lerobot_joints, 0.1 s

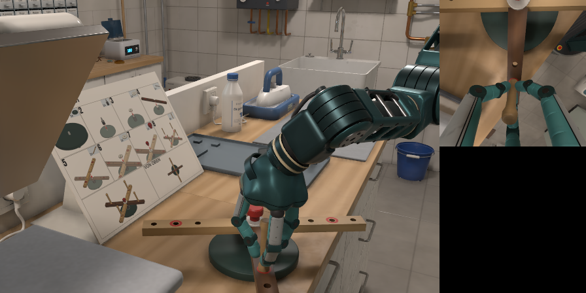R joints -94 48 52 -42 -83 -111, 123 577 102, 7 3 -100, -91 -41 -8, 9, tips 0 -13 152, 12 7 152, -10 6 152. Torso joints 742. Base. Camera -286 1013 481, 72 -61 -33, -64 -77 1
{"j1.pos": -94.0, "j2.pos": 48.3, "j3.pos": 51.6, "j4.pos": -41.5, "j5.pos": -83.5, "j6.pos": -111.4, "grip.pos": 6, "thumb_x.pos": 0.0, "thumb_y.pos": -12.9, "thumb_z.pos": 151.8, "index_x.pos": 11.6, "index_y.pos": 6.7, "index_z.pos": 152.0, "middle_x.pos": -10.1, "middle_y.pos": 5.8, "middle_z.pos": 152.2, "t1.pos": 741.9, "forward.pos": 0.0, "left.pos": 0.0, "turn_left.pos": 0.0}

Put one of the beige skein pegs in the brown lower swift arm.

{"j1.pos": -92.2, "j2.pos": 50.9, "j3.pos": 46.5, "j4.pos": -40.3, "j5.pos": -77.9, "j6.pos": -114.0, "grip.pos": 0, "thumb_x.pos": 0.0, "thumb_y.pos": -3.8, "thumb_z.pos": 147.3, "index_x.pos": -0.4, "index_y.pos": -2.3, "index_z.pos": 144.1, "middle_x.pos": 2.0, "middle_y.pos": -2.2, "middle_z.pos": 145.1, "t1.pos": 741.9, "forward.pos": 0.0, "left.pos": 0.0, "turn_left.pos": 0.0}
